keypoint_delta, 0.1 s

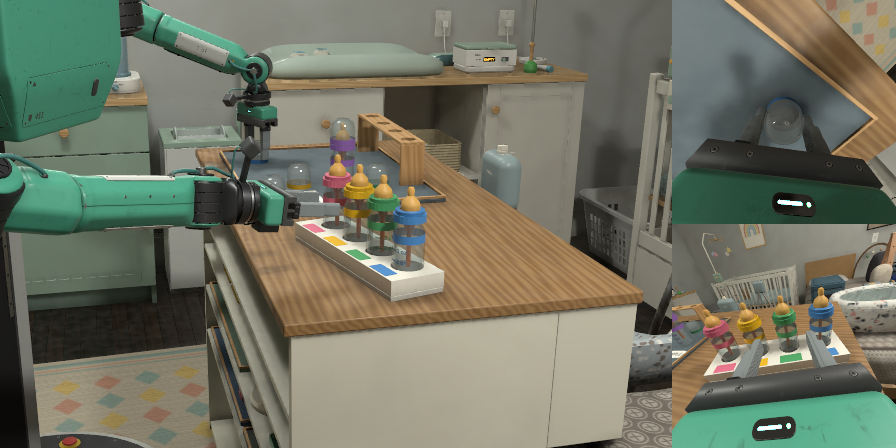R -19 411 1421, 88 14 45, 46 0 -89, 64. L -189 512 2220, -1 100 1, -63 -1 78, 52. Base. Camera 1385, 0 30 95, 100 -1 0

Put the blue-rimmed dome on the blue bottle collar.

L500492498503501498497500505 B500500500
